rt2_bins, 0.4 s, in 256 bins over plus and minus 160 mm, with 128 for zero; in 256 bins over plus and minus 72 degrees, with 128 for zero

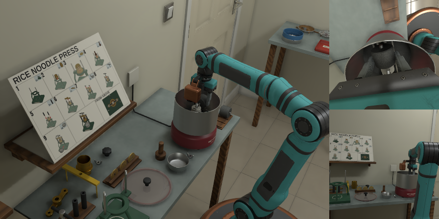R 430 -192 185, 0 0 -100, -100 9 0, 57. Camera -34 1256 1189, 33 -75 -58, -89 -44 6

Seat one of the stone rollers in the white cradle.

0 128 128 106 128 128 128 146
